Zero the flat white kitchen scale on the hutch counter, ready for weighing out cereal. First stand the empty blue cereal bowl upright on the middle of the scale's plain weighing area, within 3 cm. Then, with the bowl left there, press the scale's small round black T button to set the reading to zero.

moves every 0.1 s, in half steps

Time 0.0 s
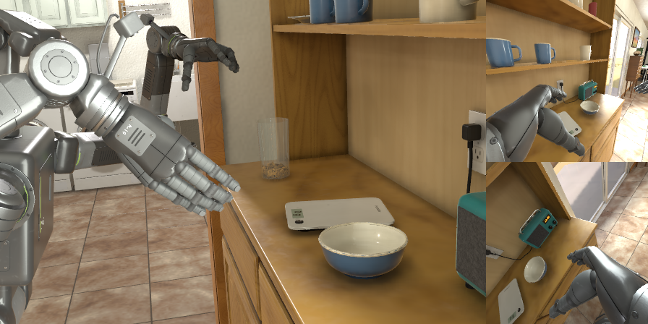C514 R487550434546553572558543431096t515488623i521606624m504606625r487607622l472604602e390548378 L480532571514568428411541522096t515512623i521394624m504394625r487393622l472396602e427582630

R498498502 L498498502r500501500
L505504488502500498500t500494501i500506501m500506500r500506500l500504502
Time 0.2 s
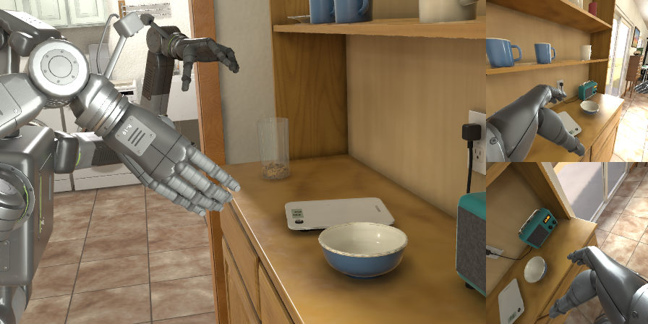C514 R487550434546552572558543431096t515488623i521606624m504606625r487607622l472604602e390548378 L480532571514568428411541522096t515512623i521395624m504394625r487394622l472396602e427582630

L515512467506498496500t500489501i500511501m500512500r500512500l500509504
R500498500 L529524439510498492500t500488501i500512501m500512500r500512500
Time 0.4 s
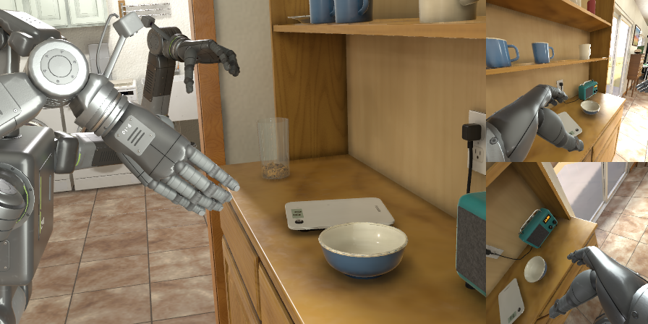C514 R486550435546553572558543431096t515488623i521606624m504606625r487607622l472604602e390548378 L482534567515569430412542522085t515503624i521404626m504403625r487403622l472402605e428582629

L540532418512496491500t500487500i500512500m500512500r500512500
L546538404515496489500t500488500i500511500m500512500r500512500l501505503
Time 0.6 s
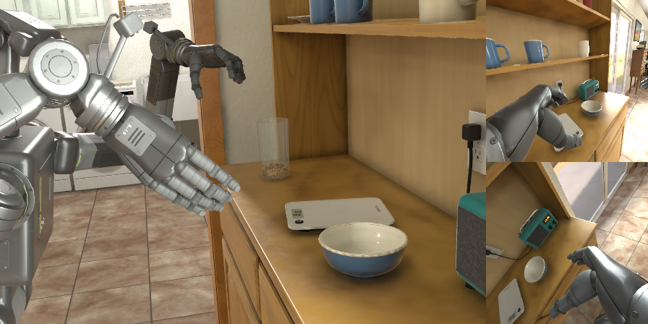C514 R487550434546553572558543431096t515488623i521606624m504606625r487607622l472604602e390548378 L487538559518572433413544523070t515496624i521411626m504410625r488410622l472405606e432583627

L548540400517496489500t500488500i500510500m500512500r500512500l501510503
L548540400517496489500t500495500i500501500m500501500r500505500l500510502
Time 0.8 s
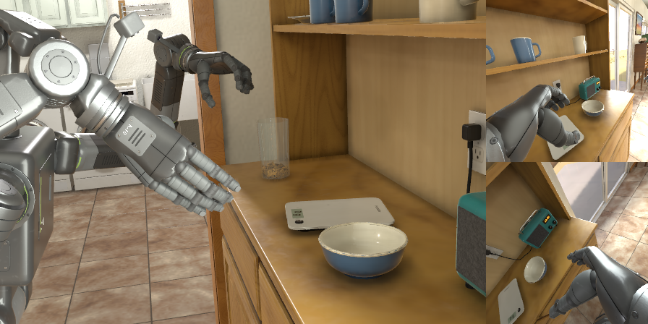C514 R487550434546553572558543431096t515488623i521606624m504606625r487607622l472604602e390548378 L492542549522575438414545525056t515489624i521417626m504417625r488418622l473412609e436583622

L548542402515496489500t501485499i500507500m500503500r500504500l500509501
L548544402515496487500t500498500i500504500m500503500l500504500
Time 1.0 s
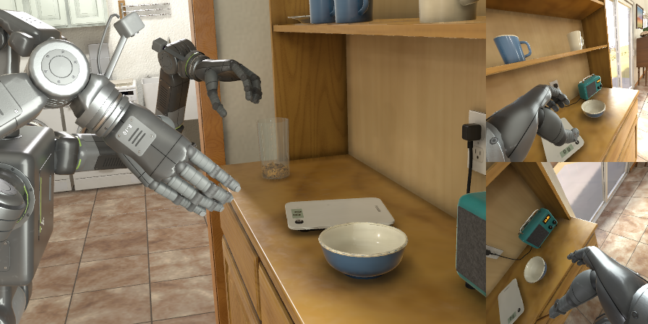C514 R487550434546553572558543431096t515488623i521606624m504606625r487607622l472604602e390548378 L497546539525578442416547526049t516482624i521419626m504417625r488419622l472417609e440583617

L548544402517496487500t500492499i500506499m500505499l500502500
L548546402517496487500t499504500i500500499m500502500
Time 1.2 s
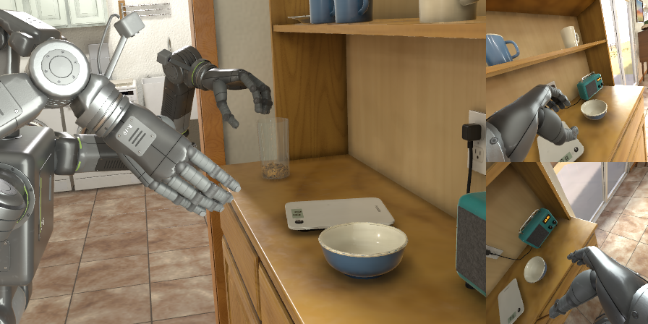C514 R487550434546553572558543431096t515488623i521606624m504606625r487607622l472604602e390548378 L502551529529580447418549528044t515481624i521422625m504420625r488420622l473418609e445584611

L548548404515494489500i500499500m500501500
L548550406515494489500
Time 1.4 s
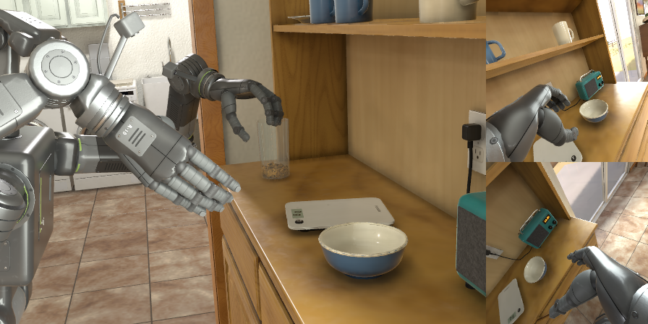C514 R487550434546553572558543431096t515488623i521606624m504606625r487607622l472604602e390548378 L508556520533581452419551529048t515484624i521421625m504420625r488420622l472418609e448584604

L548552408517496487500
L548554408517496487500
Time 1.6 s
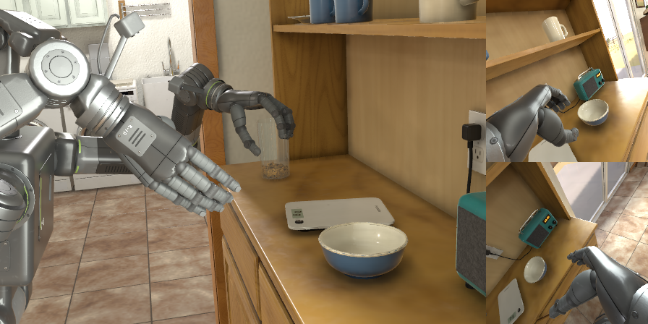C514 R487550434546553572558543431096t515488623i521606624m504606625r487607622l472604602e390547378 L513562511537582457421552532049t515485624i521421625m504421625r488420622l472418609e451585598

L548558410517494487500
L548562412515494489500
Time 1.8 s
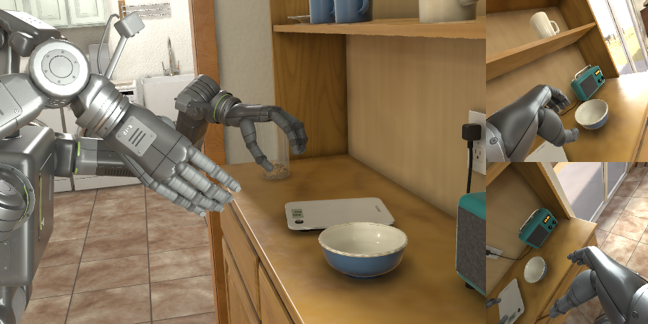C514 R487550434546553572558543431096t515488623i521606624m504606625r487607622l472604602e390547378 L519569499542583464423554534049t515485624i521421625m504421625r488420622l472418609e455586586

L546566416515496489500
L541570426515496489500
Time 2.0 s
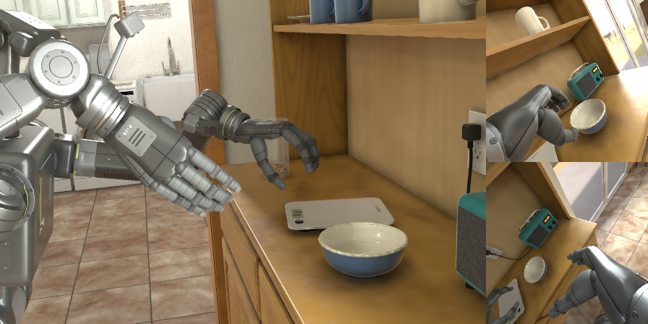C514 R487550434546553572558543431096t515488623i521606624m504606625r487607622l472604602e390547378 L522574493544583467424554535049t515485624i521421625m504421625r488420622l472418609e455587583

L537568442515496489500
L528558461510496490500e502514464
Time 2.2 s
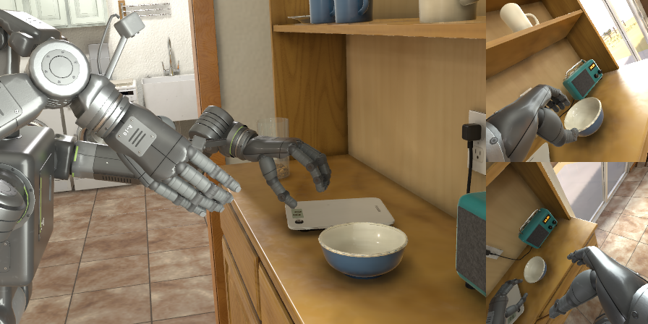C514 R487550434546553572558543431096t515488623i521606624m504606625r487607622l472604602e390547378 L526581487548583472425555537049t515485624i521421625m504421625r488420622l472418609e456589577

L517544481506498494500e501506484
L506526494e500498498
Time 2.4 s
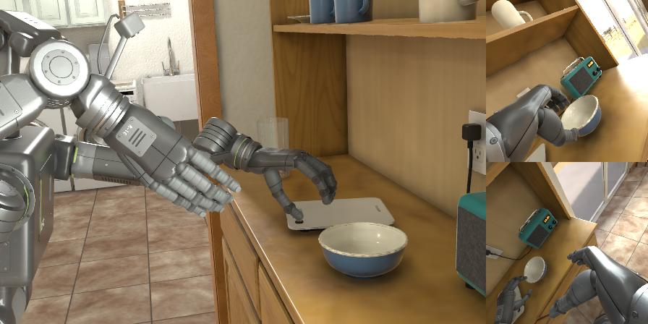C514 R487550434546553572558543431096t515488623i521606624m504606625r487607622l472604602e390548378 L528585486549583474426556538049t515485624i521421625m504421625r488420622l472418609e456590575

L502510500
hold
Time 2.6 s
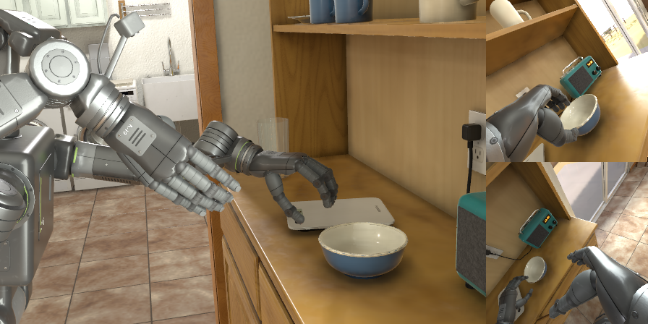C514 R487550434546553572558543431096t515488623i521606624m504606625r487607622l472604602e390547378 L528586486549583474426556538049t515485624i521421625m504421625r488420622l472418609e456589575

L498500502500498500500
hold
